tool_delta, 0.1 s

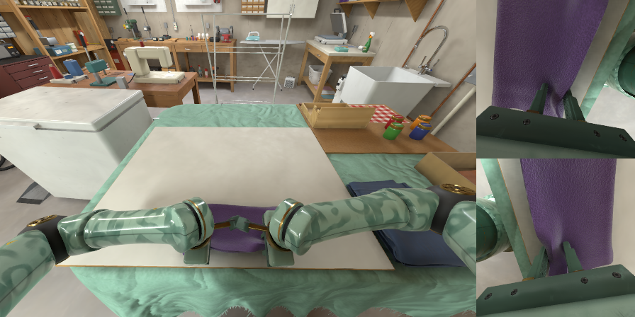R 77 480 178, -11 97 21, -2 -21 98, 31. L -89 480 182, 0 98 21, 1 21 -98, 30. Base. Head 0 42. Camera 1300, 0 67 74, 100 0 0

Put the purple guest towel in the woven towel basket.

R500501503497501500493 L500499503503500500494 B500500500
